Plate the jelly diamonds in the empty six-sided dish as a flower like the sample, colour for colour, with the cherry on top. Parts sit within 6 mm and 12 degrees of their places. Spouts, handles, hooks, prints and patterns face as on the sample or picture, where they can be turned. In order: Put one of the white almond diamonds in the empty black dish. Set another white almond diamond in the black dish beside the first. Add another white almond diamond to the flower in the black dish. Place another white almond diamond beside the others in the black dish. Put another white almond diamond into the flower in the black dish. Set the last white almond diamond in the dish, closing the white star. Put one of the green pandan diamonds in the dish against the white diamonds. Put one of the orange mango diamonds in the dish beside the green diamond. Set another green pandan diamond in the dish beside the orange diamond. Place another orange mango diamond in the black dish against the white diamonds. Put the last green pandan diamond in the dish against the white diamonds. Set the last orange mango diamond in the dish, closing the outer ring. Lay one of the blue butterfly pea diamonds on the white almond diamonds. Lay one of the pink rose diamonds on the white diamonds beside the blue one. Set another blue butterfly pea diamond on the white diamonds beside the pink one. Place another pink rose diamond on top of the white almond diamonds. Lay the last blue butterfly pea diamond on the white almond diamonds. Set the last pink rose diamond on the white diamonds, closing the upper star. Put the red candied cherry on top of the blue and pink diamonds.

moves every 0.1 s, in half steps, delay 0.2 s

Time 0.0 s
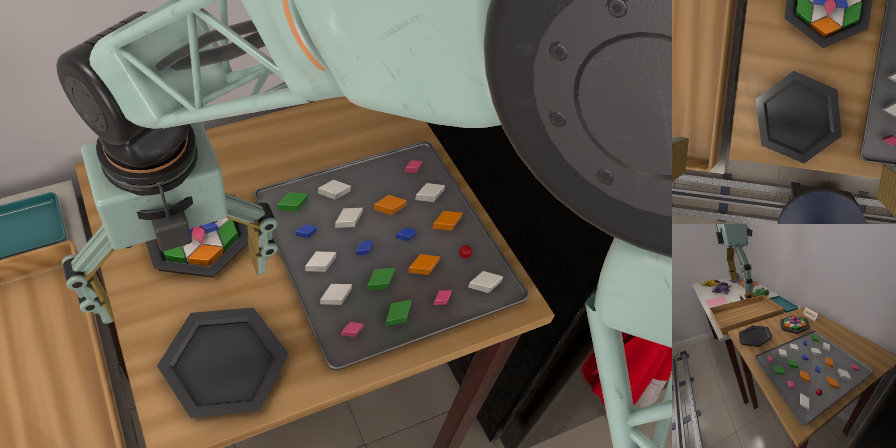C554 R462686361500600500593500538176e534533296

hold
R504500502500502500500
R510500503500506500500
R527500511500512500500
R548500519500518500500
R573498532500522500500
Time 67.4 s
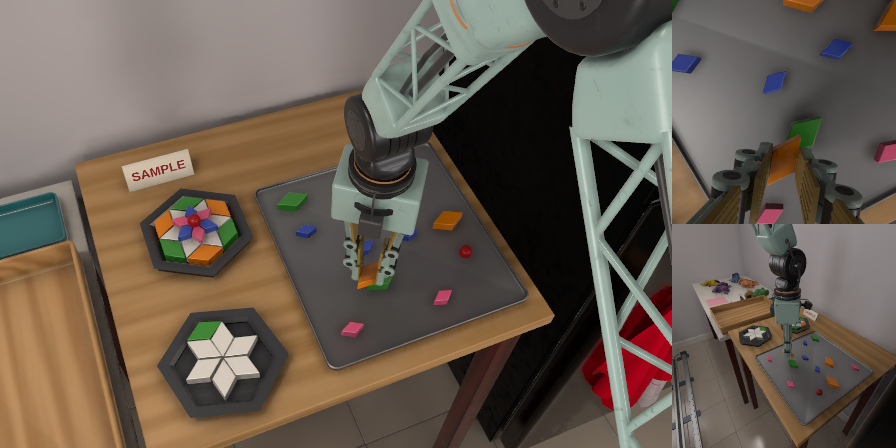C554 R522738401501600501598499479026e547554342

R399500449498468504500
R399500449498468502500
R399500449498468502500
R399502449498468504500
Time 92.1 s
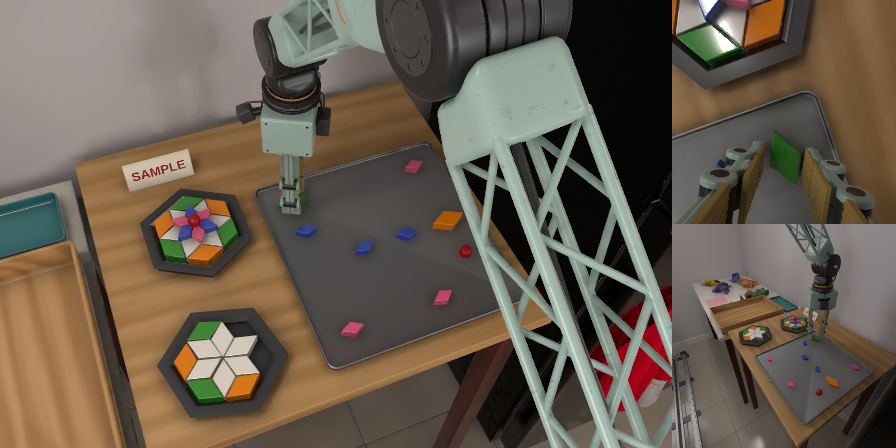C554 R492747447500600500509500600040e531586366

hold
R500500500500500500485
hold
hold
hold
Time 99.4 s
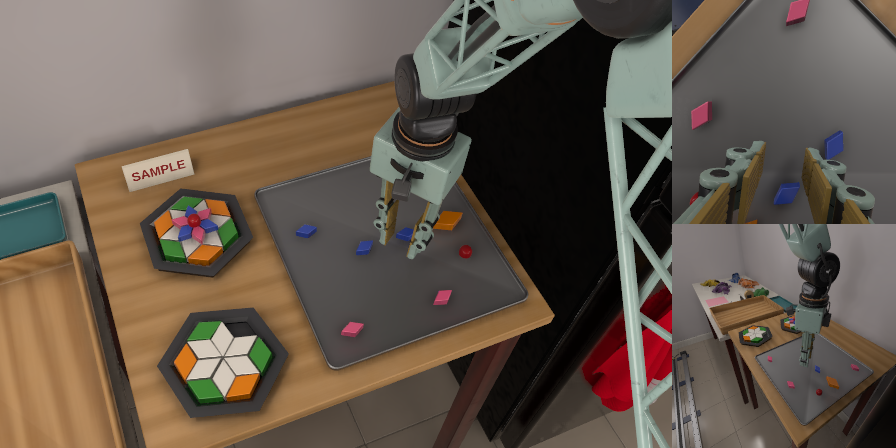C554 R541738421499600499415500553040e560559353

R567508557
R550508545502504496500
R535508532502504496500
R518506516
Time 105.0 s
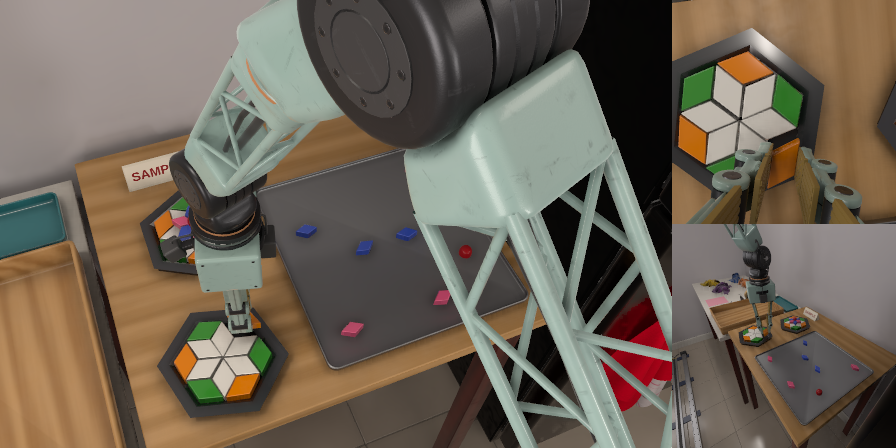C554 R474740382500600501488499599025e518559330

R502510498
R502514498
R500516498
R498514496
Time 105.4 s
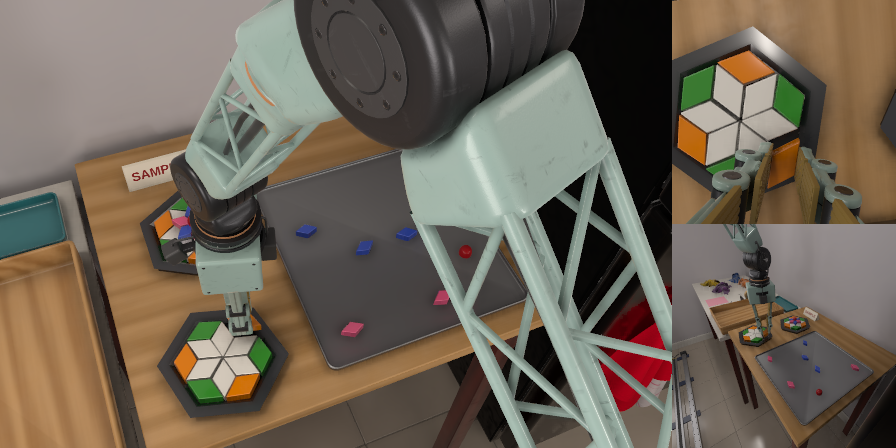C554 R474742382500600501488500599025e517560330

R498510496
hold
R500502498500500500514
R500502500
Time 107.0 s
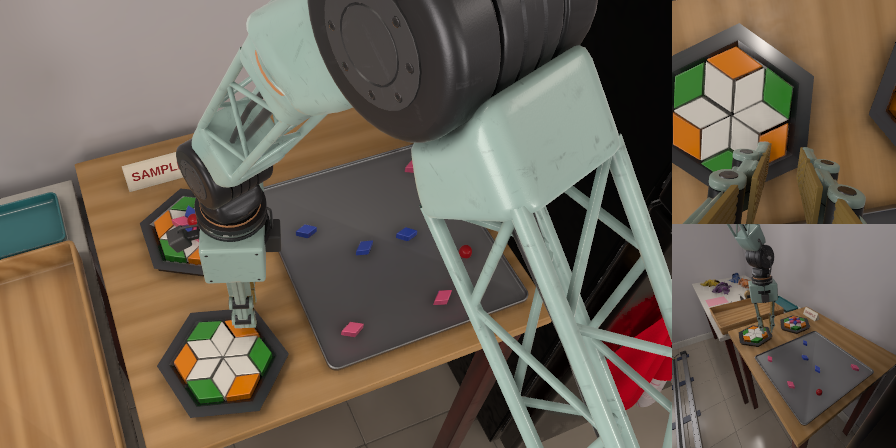C554 R476738386500600500495500600029e519559331

R547496593500516500500
R547500593502516500500
R545506593502516498500
R545512593502516498500
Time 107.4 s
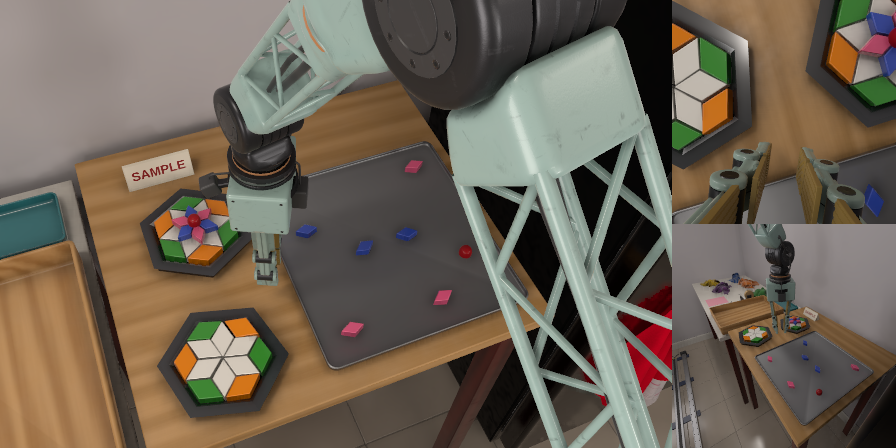C554 R485736405500600499507501600029e527561340

R541518587504514498500
R538520576504514500500
R526518557504514500500
R520518542504512498500
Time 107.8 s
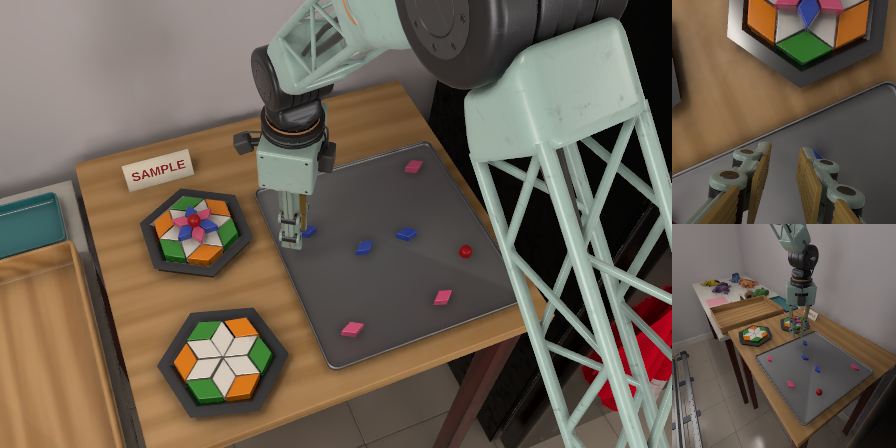C554 R494739424500600498518502598029e532568351

R510512523
R505508511504502498500
hold
R500502500
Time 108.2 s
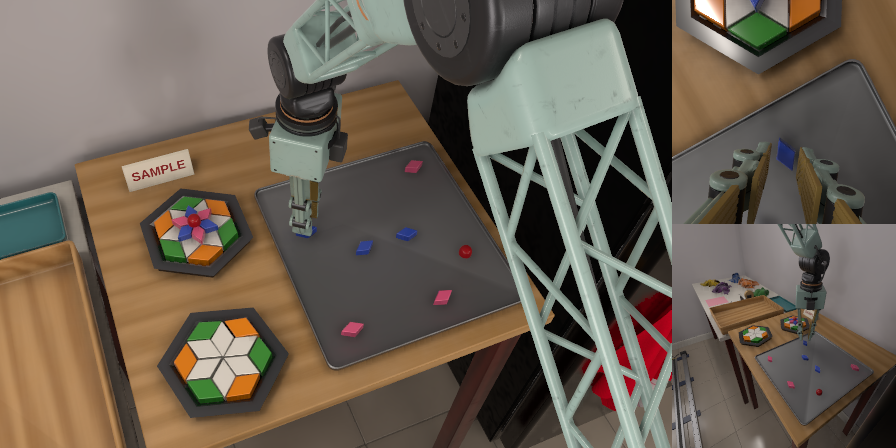C554 R498742432500600499525501597029e535574357

hold
hold
R500508498
R502516498
R502524500
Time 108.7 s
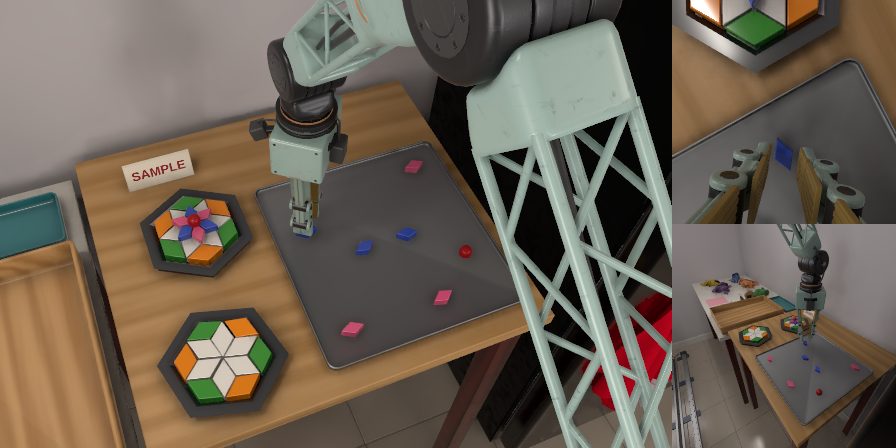C554 R498742432500600500525500597029e535574357

R500522500
R500520500
R500514500
R500510500
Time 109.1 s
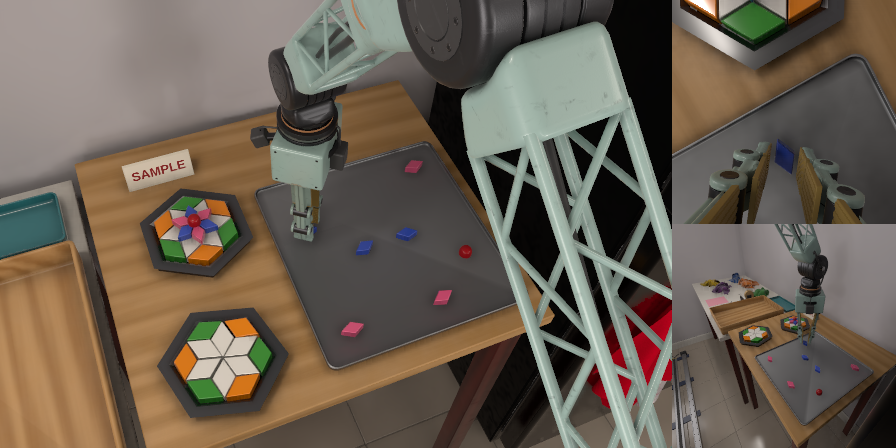C554 R498746431500600500525500597029e534576359

hold
hold
R500500500500500500487
hold
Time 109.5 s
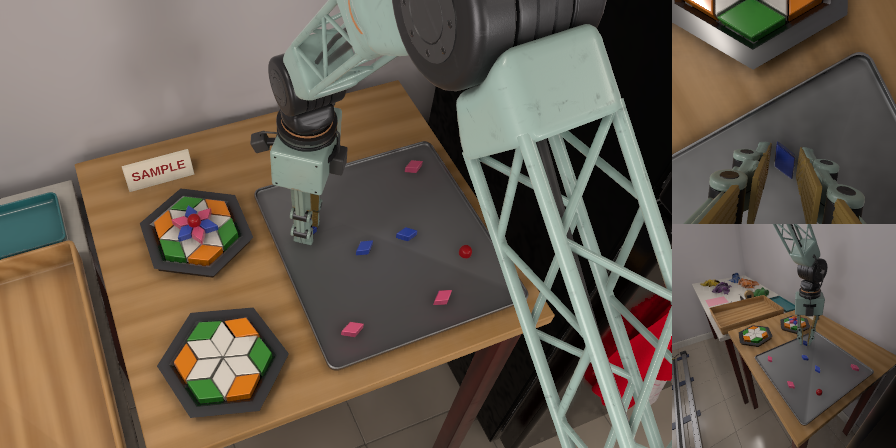C554 R498749431500600500525500597029e533577360

hold
hold
hold
hold
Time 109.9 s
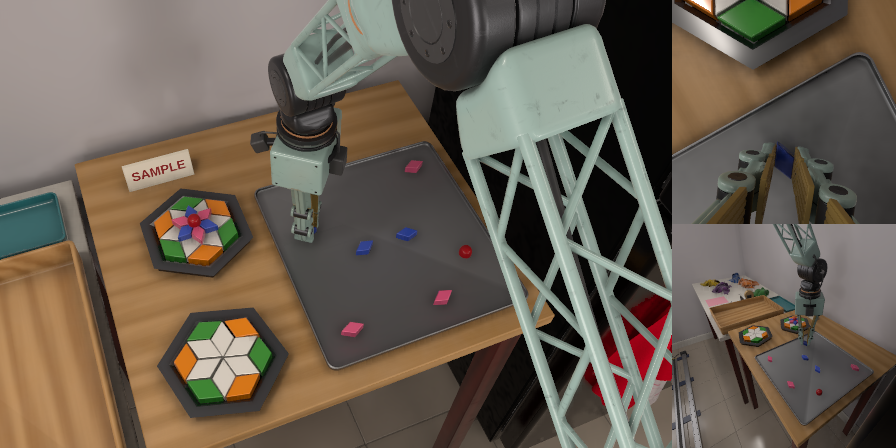C554 R498749431500600500525500597018e533577360

R500492500
R500482500500502500500
R498468496500510500500
R495460489500522500500
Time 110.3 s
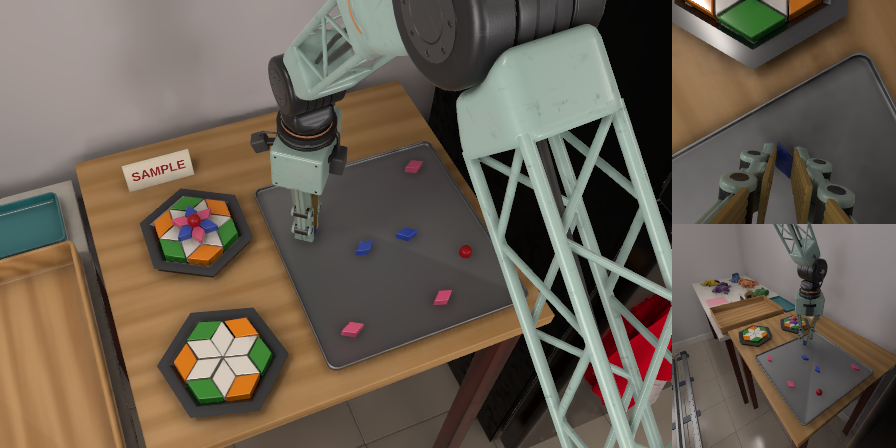C554 R498748431500600500525500597017e533577360

R485452472500530500500
R474454455500534500500
R462466436500538500500
R457478427498538500500
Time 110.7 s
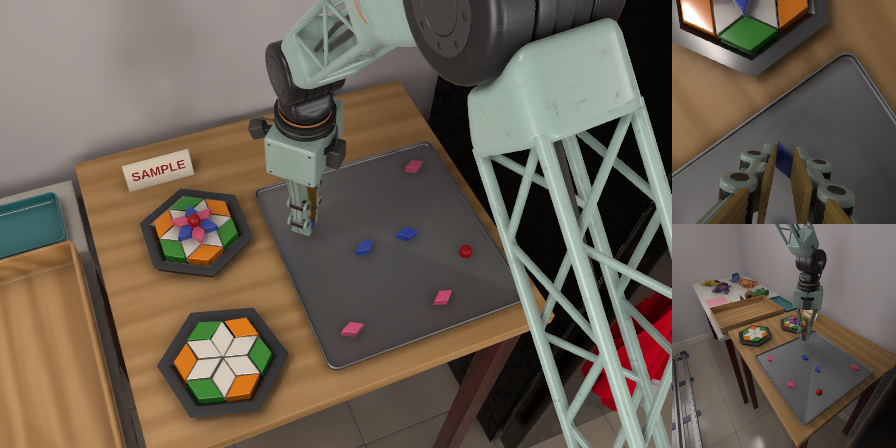C554 R497740429500600500539500592017e534571355

R456488423498538500500
R456496421498538500500
R454500421498536500500
R454500421496536502500
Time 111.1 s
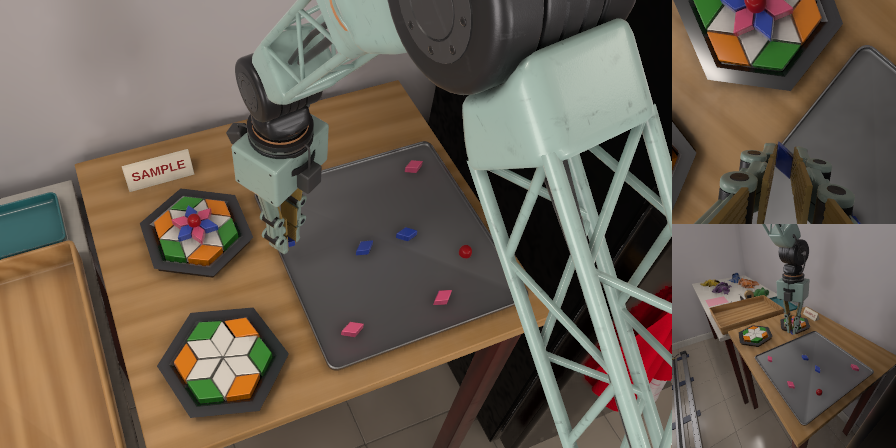C554 R488735414500600501563499577017e530563344

R456502421496538502500
R456502421498538502500
R454502423498536502500
R456504423498536502500
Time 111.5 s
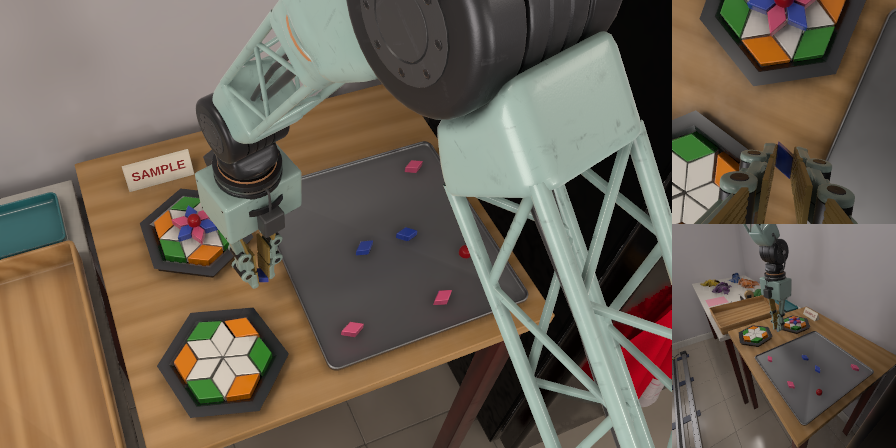C554 R479735397500600501582499557017e523560335

R461506430496538500500
R464508436496536500500
R473508451496532502500
R481506466498526502500
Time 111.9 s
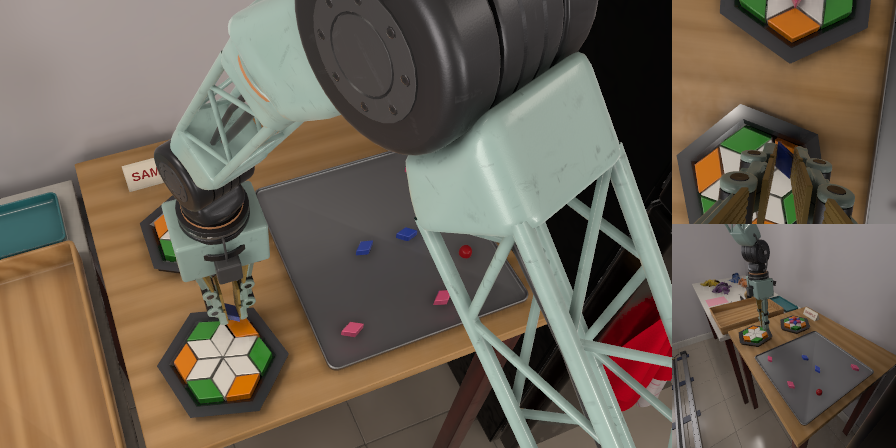C554 R469736381500600502595499531017e517557326

R488504483498516502500
R495502491
R498502498
R500500500498500502500
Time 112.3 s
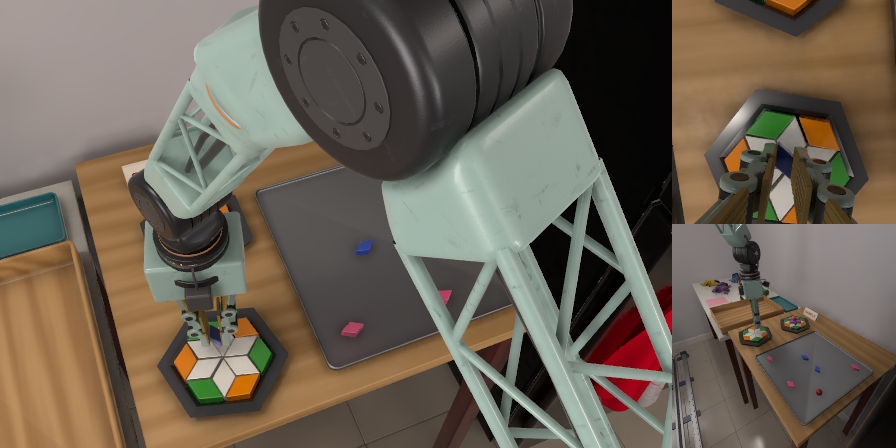C554 R465737373500600501599499513017e513557322

hold
hold
R498508500
R498516500
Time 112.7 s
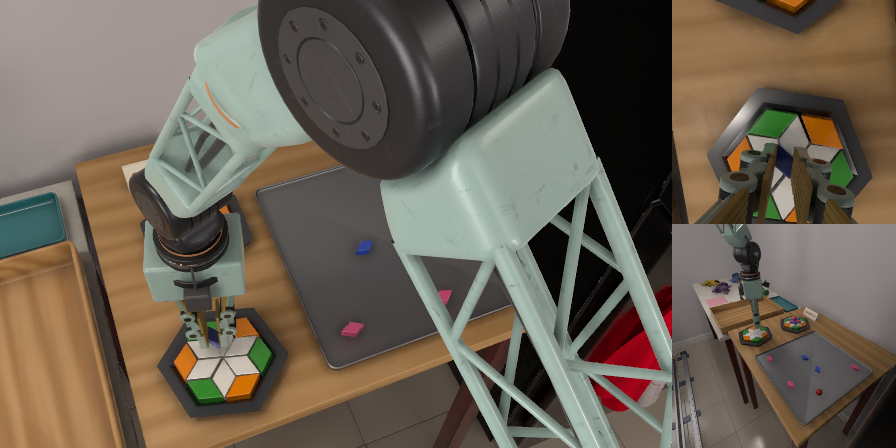C554 R464737372500600500599500512017e513557323

R498520500
R500520500
R500518500
R500514500
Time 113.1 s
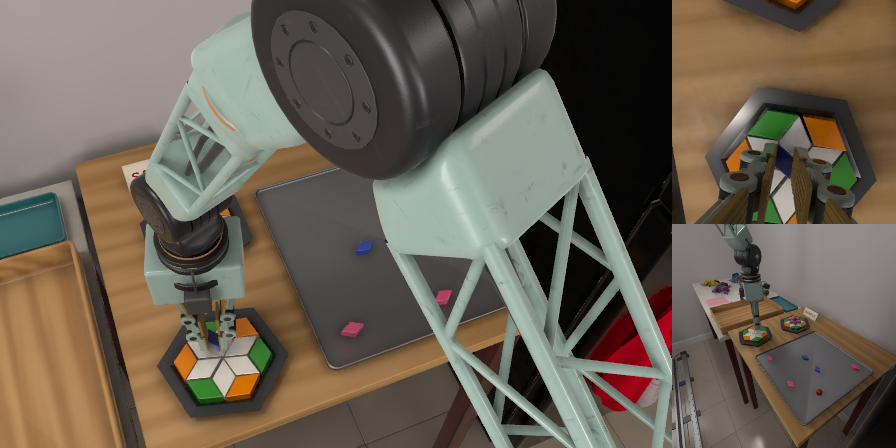C554 R464740372500600500599500512017e512559324

R500506500
R500502500502500500512
hold
R500500498500500500500
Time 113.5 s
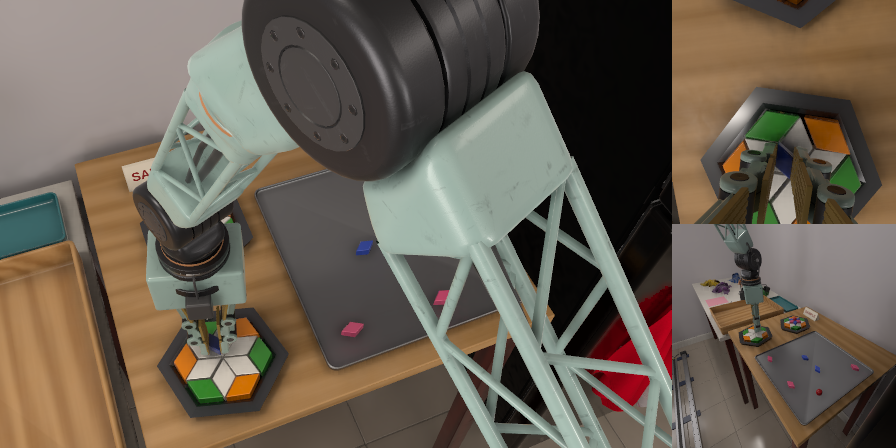C554 R464743372500600500599500512017e511560325

hold
hold
hold
hold
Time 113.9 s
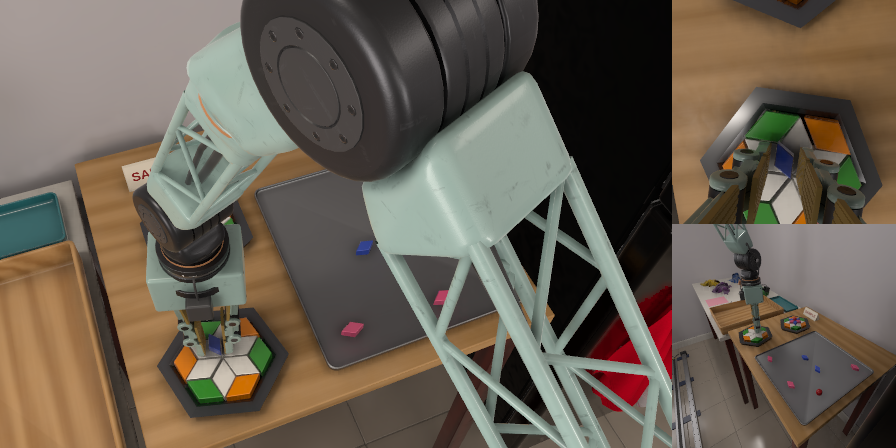C554 R464743372500600500599500512029e511560325

hold
R500496500
R500492500500502500500
R506484503500510500500
R514480503500518500500
R534476505500526500500
